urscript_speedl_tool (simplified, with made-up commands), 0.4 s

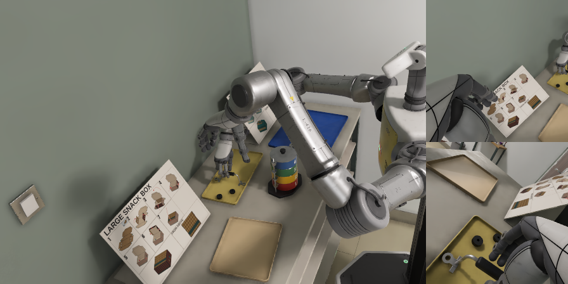R -106 1130 1389, 0 100 0, -42 0 -91, 29, tips 15 27 134, 25 72 136, 7 72 135, -11 44 71. L -52 603 831, 0 100 1, 78 0 -62, 104, tips 9 10 133, 25 -112 135, 7 -113 135, -11 -113 131. Base. Camera 1995, -9 56 82, 99 15 0

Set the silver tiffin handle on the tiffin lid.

right: speedl(in_tool([0.000, 0.000, 0.007, 0.00, 0.01, 0.00]), a=5)
right: rq_move(216)
right: set_thumb([0.002, 0.013, 0.003])
right: set_index([0.000, -0.018, 0.000])
right: set_middle([0.000, -0.015, 0.000])
right: set_ring([0.000, 0.000, 0.000])
left: speedl(in_tool([0.000, 0.000, 0.000, 0.00, 0.00, 0.00]), a=5)
left: rq_move(0)
left: set_thumb([0.000, 0.000, 0.000])
left: set_index([0.000, 0.000, 0.000])
left: set_middle([0.000, 0.000, 0.000])
left: set_ring([0.000, 0.000, 0.000])
set_base([0.000, 0.000, 0.000])
